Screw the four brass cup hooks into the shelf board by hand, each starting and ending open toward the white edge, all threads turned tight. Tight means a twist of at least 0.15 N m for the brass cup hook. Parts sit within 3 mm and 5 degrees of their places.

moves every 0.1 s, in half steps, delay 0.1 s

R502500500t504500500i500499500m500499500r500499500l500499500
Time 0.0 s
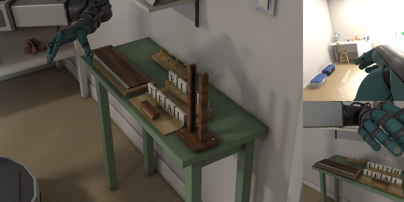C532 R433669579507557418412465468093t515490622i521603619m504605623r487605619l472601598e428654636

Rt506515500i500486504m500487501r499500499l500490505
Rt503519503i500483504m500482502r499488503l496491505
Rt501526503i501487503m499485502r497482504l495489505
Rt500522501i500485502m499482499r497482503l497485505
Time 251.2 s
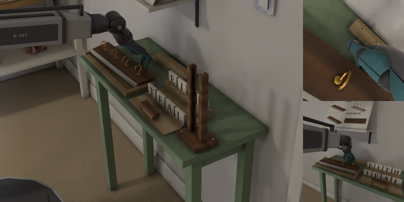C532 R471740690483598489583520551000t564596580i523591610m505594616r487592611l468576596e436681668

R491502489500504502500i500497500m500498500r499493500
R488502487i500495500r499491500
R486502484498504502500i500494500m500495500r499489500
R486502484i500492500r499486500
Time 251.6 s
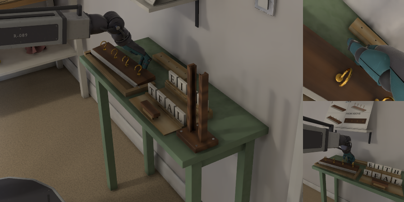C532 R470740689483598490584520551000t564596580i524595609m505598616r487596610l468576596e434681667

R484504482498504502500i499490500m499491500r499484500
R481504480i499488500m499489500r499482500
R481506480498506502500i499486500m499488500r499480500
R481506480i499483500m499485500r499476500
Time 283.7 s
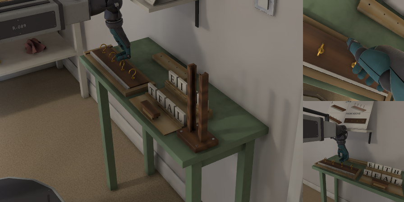C532 R452727688453584472576554535000t564596580i522571606m505573611r487568606l469562593e434668677

R517500478491402495500
R512500486496438497500
R505500493498478500500
R502500498
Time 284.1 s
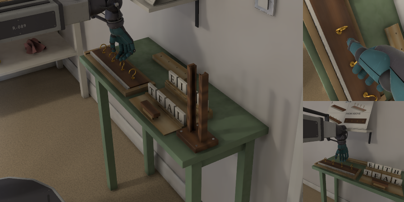C532 R455727684479583448548555568000t564596580i522571606m505573611r487568606l469562593e434668677

hold
R500502500
R500512498
R502524498
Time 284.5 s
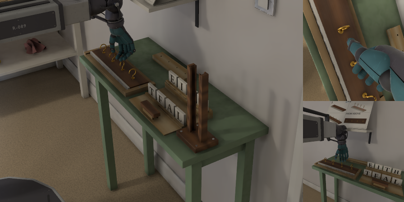C532 R455727684479582447547556568000t564596580i522571606m505573611r487568606l469562593e434669677

R502528498
R500526500502506500500
R493518509504542501500m500501501
R488506516506580503500
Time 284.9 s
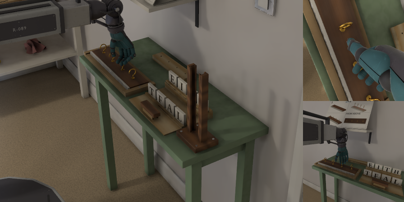C532 R455733684475583449551555565000t564596580i522571606m505572611r487568606l469562593e434674677

R488500520509598505500
R491500521509602505500
R495500525509602505500m501500501
R499500526507602505500i499501500
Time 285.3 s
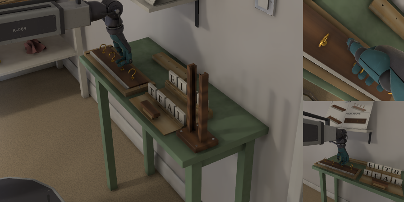C532 R451733690447584484582555518000t564596580i523570606m504573612r487568606l469562593e434674677

R505500526505602507500
R511500525505602507500m502500500
R517498522505602507500i498501500
R520498518507602509500
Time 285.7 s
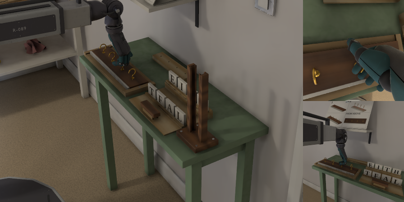C532 R452732697449581529570559460000t564596580i523570606m504573612r487568606l469562593e435673678

R524500513509602507500i498502500
R525500509509602507500
R527498505511602505500
R528498500510604503500i499503501m502499499
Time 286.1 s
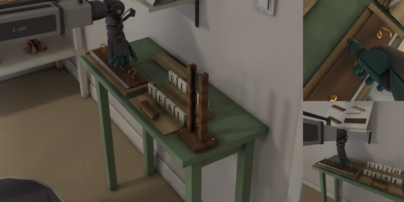C532 R458732701482577562522564427000t564596580i522569605m505574612r487568606l469562593e436673678

R528500495510604501500
R527500489510602501500m502498499
R524500485510602501500i499503502
R520502483508592501500
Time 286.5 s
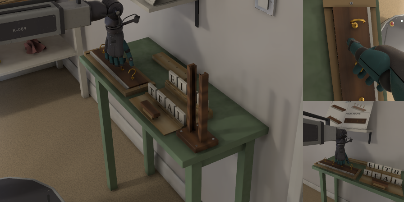C532 R465731700531572562466569436000t564596580i522569605m505574612r487568606l469562593e434673677

R509502493504532499500i499504502m501497499
R498502502500472498500m501497498
R497490504500464498500
R500478502500484500500i500503501
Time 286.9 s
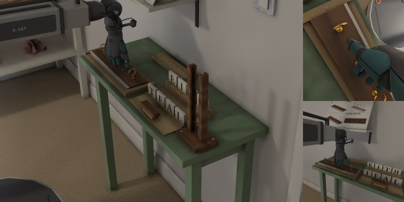C532 R466731699539571558458570442000t564596580i522572607m506573612r487568606l469562593e434673677

R502472498m500498499
R500474498500492500500i501499499m500499500
R492484503498456498500i501498499m499501501
R485496508494416499500i501497499m499502501
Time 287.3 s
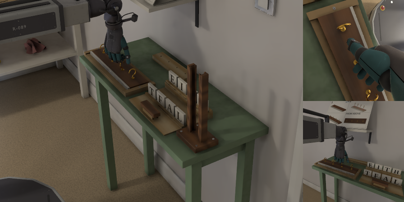C532 R466725700534572561464570438000t564596580i522573607m506571611r487568606l469562593e434669676

R479502507492398499500
R476502503490394499500
R475502497490394499500
R475504493490394497500
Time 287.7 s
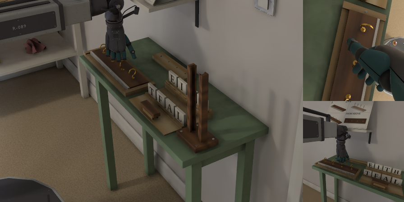C532 R459726701485576563518565426000t564596580i523571606m505573611r487568606l469562593e436668678

R476504489491394495500
R480502482493394493500
R485502478495394493500
R489502475495394493500
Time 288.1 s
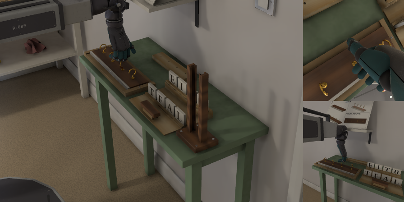C532 R453726697449581530569559459000t564596580i523571606m505573611r487568606l469562593e435668678

R493502473495394493500
R496502472495394495500
R504502471493394495500
R511500472491394495500
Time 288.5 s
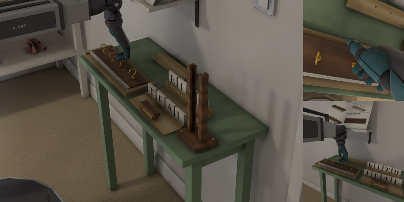C532 R451727690448583483581555520000t564596580i523571606m505573611r487568606l469562593e434669677

R515500474491396495500
R515500478492402497500
R512500486494438499500
hold
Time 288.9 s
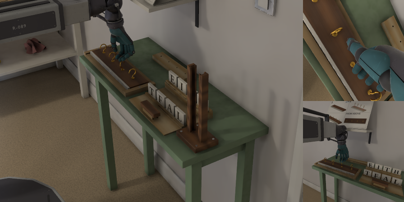C532 R455727684476582449550556566000t564596580i523571606m505573611r487568606l469562593e434669677

hold
R500500498502500500500
hold
hold
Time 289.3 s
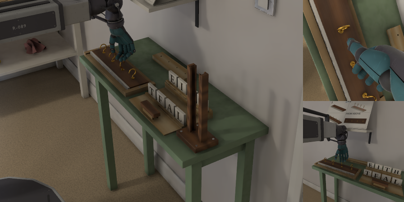C532 R455727684479583448547555568000t564596580i523571606m505573611r487568606l469562593e434669677

R502512500
R502524500
R502528498
R502526500500508500500
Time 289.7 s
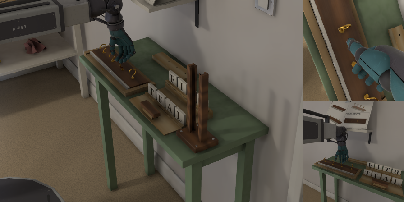C532 R455730684479582448547556568000t564596580i523571606m505572611r487568606l469562593e434672677

R493518507504542501500
R486506514507580505500
R486500520509598505500m500501501
R491500523509600505500
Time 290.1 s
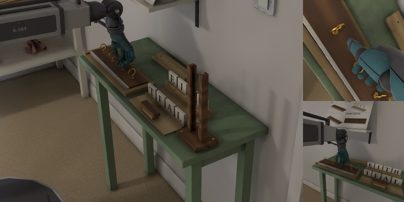C532 R453733686459583463570555546000t564596580i523570606m504573611r487568606l469562593e434674677

R495500525509602505500i499501500
R501500526507604505500
R507500525505602505500
R511500525505602507500m502500500
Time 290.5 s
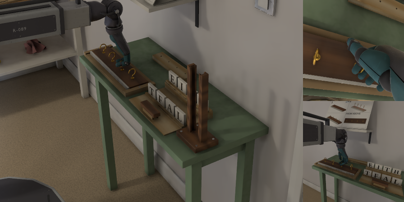C532 R451733693444583507582556488000t564596580i523570606m504573612r487568606l469562593e434674678

R517498522505604509500i498502500
R520498518507604509500
R524498513509602507500i498502500
R525498509509602507500
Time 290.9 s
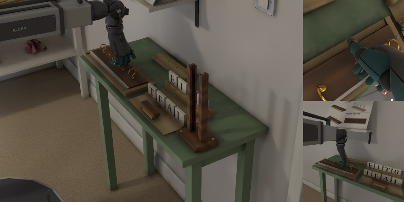C532 R455732700462579549549562438000t564596580i523570605m505573612r487568606l469562593e436674678

R527498503511602505500
R528500498510602503500i499503501
R528500495510604501500m501499499
R527500491510604501500
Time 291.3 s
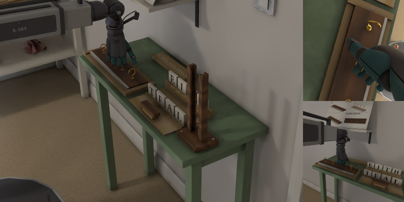C532 R462731701506574567493567426000t564596580i522570605m505574612r487568606l469562593e435674677

R524500485508604501500m501498499
R520500483508592501500
R507502493504530499500i499504502m501497499
R496500502500472498500
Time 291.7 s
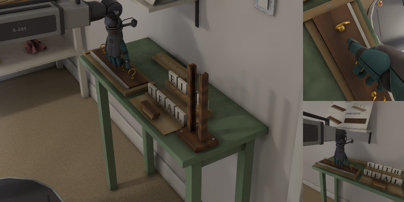C532 R468731698547571552450570450000t564596580i522570605m505574612r487568606l469562593e433674677

R497490504498466498500
R500478500500484500500m501498499
R502470500
R500474500500492500500i501498499
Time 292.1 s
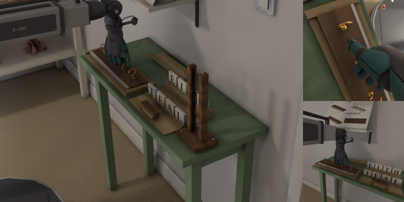C532 R466728699537571559460570441000t564596580i521573607m506572611r487568606l469562593e434670677

R492484503496456499500m499501500
R485496508494416499500i501497499
R479502507492398501500
R476504503492396501500
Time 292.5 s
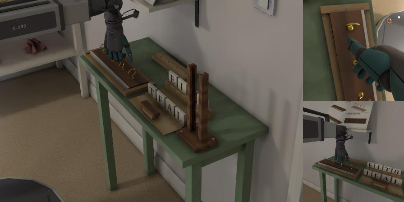C532 R463725701511573567488568428000t564596580i522571606m505572611r487568606l469562593e435669677

R475502497490394497500
R477502493489394495500
R476504487491394495500
R478504483493394493500
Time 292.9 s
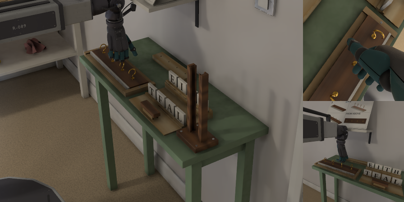C532 R456726700463579550546562437000t564596580i522570606m505572611r487568606l469562593e436669678

R483502478495394493500
R489502475495394493500
R494502472495394495500
R498502472495394495500
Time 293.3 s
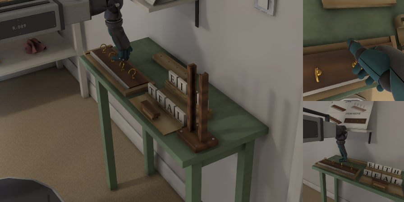C532 R451727694444583507582556488000t564596580i522570606m505572611r487568606l469562593e434669678

R504500471493394495500
R508500471491394495500
R515500474491394495500
R516500480491402495500
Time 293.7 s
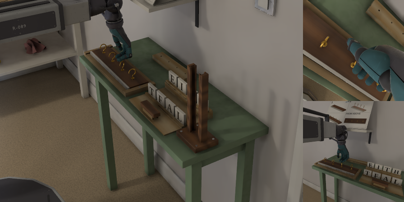C532 R453727686460583462569555548000t564596580i522570606m505572611r487568606l469562593e434669677

R512500486494438497500
R505500493498478500500
hold
hold
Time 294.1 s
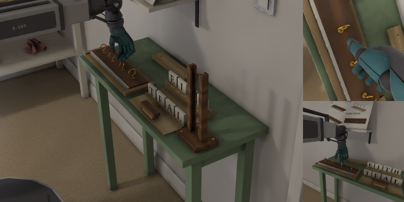C532 R455727683479582447547556568000t564596580i522570606m505572611r487568606l469562593e434669677

R502512500
R502526500
R502530498
R500526500502506500500
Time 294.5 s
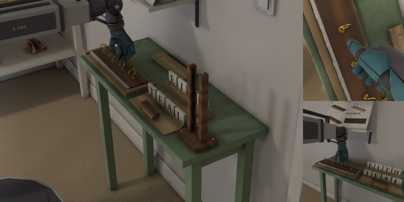C532 R455731684478582447547556568000t564596580i522570606m505572611r487568606l469562593e434672677

R493516507504542501500m500501501
R486506516506582503500
R486500520509602505500
R491500521511600505500
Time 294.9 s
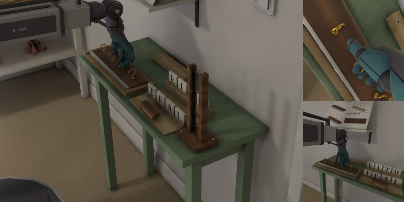C532 R453733686459583463570555545000t564596580i523570606m504573612r487568606l469562593e434674677

R495500521509584505500i499501500
R498500516504566503500
R502502514502550504500
R503502510502540504500i499502500
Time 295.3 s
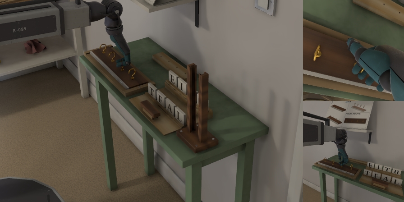C532 R451733692445583497583555502000t564596580i523569606m504573612r487568606l469562593e434674677

R503502508502532504500
R503504506500524502500m503500500
R502504504500514502500i498504501
Rm504499500
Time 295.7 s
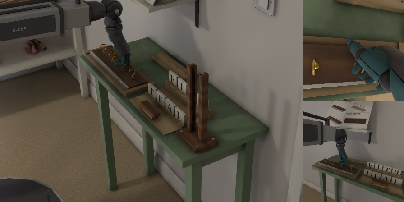C532 R451733694445583509582556485000t564596580i524568605m503574612r487568606l469562593e434674678

Ri498505502m504498501
hold
Ri497506502m504497500
Ri497506502m505497500
R502506502502502504500
R504508503502510504500i496507502m505497500
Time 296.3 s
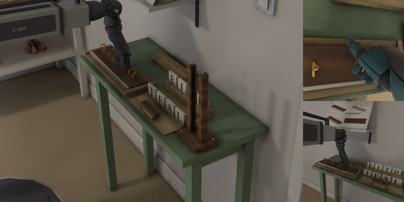C532 R451733694445583510581556483000t564596580i524569606m503574612r487568606l469562593e434674678

R505508505502516504500
R505508505502514504500m504496500
Ri495508502
Ri495509502m506496499
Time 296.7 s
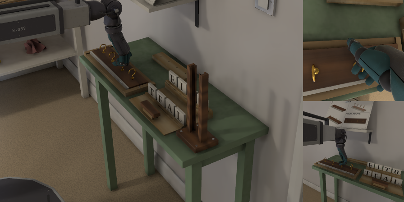C532 R451733694446583514580556477000t564596580i524568605m503574612r487568606l469562593e434674678

Rm506496499
Ri494510502
hold
R502510500502494504500i494511502m506496499
R501510492500466502500i493511502m507496499
R500510484498434500500
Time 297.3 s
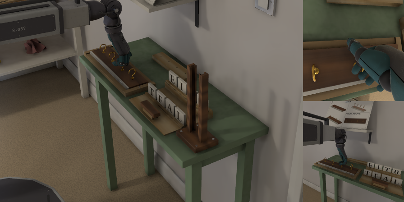C532 R451733694446583511581555481000t564596580i524569606m503573612r487568606l469562593e433674678

R501510480498420500500i492511502
R504510481496424502500
R504510487499454504500
R503506496501486504500i494508502
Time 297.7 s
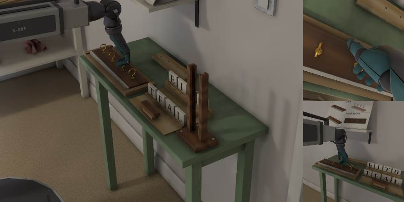C532 R451733689450584480581554523000t564596580i521572606m506571612r487568606l469562593e433674677

R502506502502516504500i495508502m504499499
R501506508503538506500i496507502
R501506510503546506500m504500499
R503506512503544506500
